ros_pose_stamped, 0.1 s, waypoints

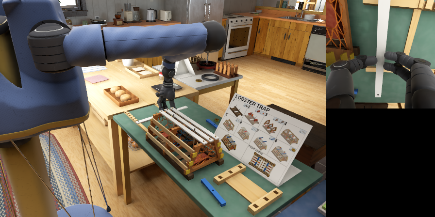R 650 104 863, 0 3 -100, -19 98 3, 14, tips 0 -19 159, 15 18 160, -15 18 160. Camera 96 -1127 1575, 35 82 -45, 92 -39 1
pose: {position: {x: 0.6497, y: 0.1043, z: 0.8628}, orientation: {x: 0.097, y: -0.995, z: -0.013, w: 0.001}}
gripper: {position: 0.0145}
thumb: {thumb_x: 0.0000, thumb_y: -0.0194, thumb_z: 0.1590}
index: {index_x: 0.0152, index_y: 0.0175, index_z: 0.1603}
middle: {middle_x: -0.0152, middle_y: 0.0176, middle_z: 0.1600}

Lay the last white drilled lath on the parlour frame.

pose: {position: {x: 0.6486, y: 0.1028, z: 0.8862}, orientation: {x: 0.097, y: -0.995, z: -0.009, w: 0.000}}
gripper: {position: 0.0000}
thumb: {thumb_x: 0.0000, thumb_y: -0.0133, thumb_z: 0.1558}
index: {index_x: 0.0152, index_y: 0.0116, index_z: 0.1574}
middle: {middle_x: -0.0152, middle_y: 0.0127, middle_z: 0.1572}
